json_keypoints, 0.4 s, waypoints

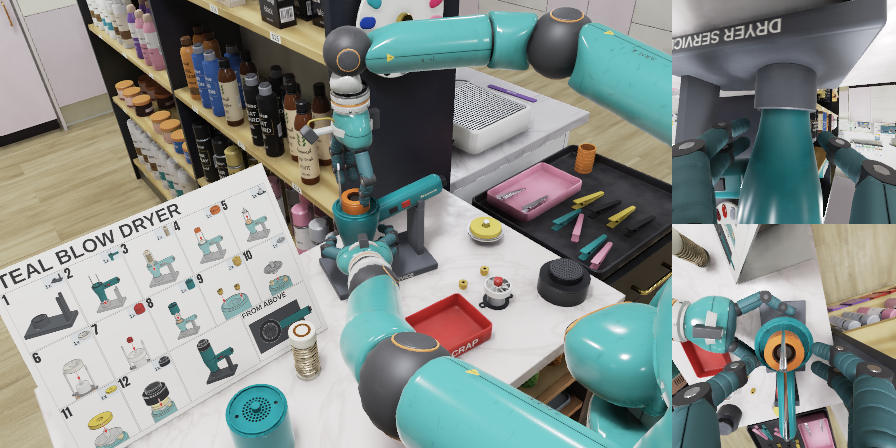R 571 -316 196, 1 0 -100, 74 -67 1, 59, tips 0 -38 145, 12 38 147, -12 38 147. L 571 -312 85, 50 -80 -34, 85 53 1, 74, tips 0 46 145, 12 -45 146, -12 -46 147. Base. Camera 197 410 735, 40 -69 -60, -89 -45 -8
{"right": {"points": [569.5, -315.6, 316.2, 541.3, -289.3, 195.9, 600.2, -342.1, 196.5], "thumb": [0.0, -38.3, 145.1], "index": [11.5, 38.0, 146.9], "middle": [-11.5, 37.8, 146.9]}, "left": {"points": [511.1, -216.9, 125.7, 610.9, -287.5, 84.8, 531.2, -337.3, 84.4], "thumb": [0.0, 45.9, 145.2], "index": [11.5, -44.7, 146.4], "middle": [-11.5, -45.6, 146.8]}, "base": [0.0, 0.0, 0.000]}

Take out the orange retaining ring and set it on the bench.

{"right": {"points": [569.4, -315.8, 295.2, 541.3, -289.4, 174.9, 600.3, -342.2, 175.6], "thumb": [0.0, -38.2, 145.2], "index": [11.5, 37.9, 147.0], "middle": [-11.5, 37.5, 146.4]}, "left": {"points": [511.3, -216.7, 125.9, 611.3, -287.2, 85.1, 531.2, -337.3, 84.6], "thumb": [0.0, 46.1, 145.2], "index": [11.5, -45.3, 146.4], "middle": [-11.5, -46.0, 146.8]}, "base": [-0.2, -0.1, 0.000]}
